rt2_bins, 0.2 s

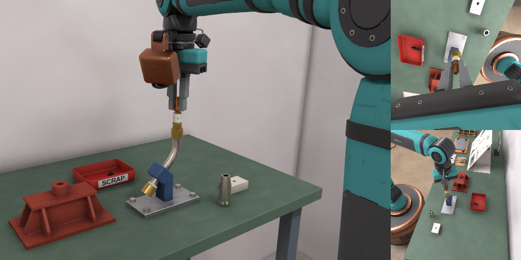R 632 -111 1025, 0 0 -100, -85 -53 0, 13. Camera -84 340 1222, 78 -55 -29, -56 -82 3

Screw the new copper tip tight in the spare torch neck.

0 128 128 128 128 128 95 255
